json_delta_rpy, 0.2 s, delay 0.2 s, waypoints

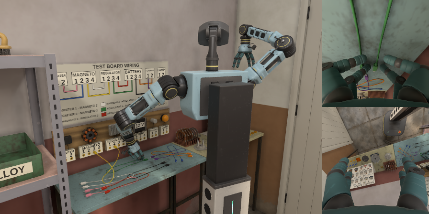R 266 -393 624, 0 0 -100, 0 100 0, 112, tips 19 -66 131, 19 66 131, -19 66 131, -19 -66 131. L 452 285 10, 11 -34 -94, 95 31 0, 29, tips 19 23 109, 19 -23 109, -19 -18 131, -19 18 131. Base. Camera -946 686 692, 90 -37 -22, -38 -93 -1

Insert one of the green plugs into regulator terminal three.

{"right": {"position": {"x": -0.4, "y": 0.5, "z": 0.2}, "rotation": {"roll": 0.1, "pitch": 0.0, "yaw": 0.0}}, "left": {"position": {"x": 0.3, "y": -2.2, "z": 0.4}, "grip": 0.27, "thumb": {"thumb_x": 0.0, "thumb_y": 0.6, "thumb_z": 0.1}, "index": {"index_x": 0.0, "index_y": -0.8, "index_z": -0.2}, "middle": {"middle_x": 0.0, "middle_y": 5.1, "middle_z": 0.0}, "ring": {"ring_x": 0.0, "ring_y": -5.1, "ring_z": 0.0}}, "base": {"forward": -0.2, "left": -0.4, "turn_left": 0.0}}
